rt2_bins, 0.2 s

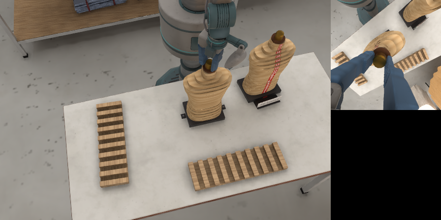R 434 -90 373, 0 0 -100, 81 59 0, 30. Base. Camera 1042 -409 1283, -47 10 -88, 29 96 -5

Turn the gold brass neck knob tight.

0 129 127 128 128 128 101 254 128 128 128
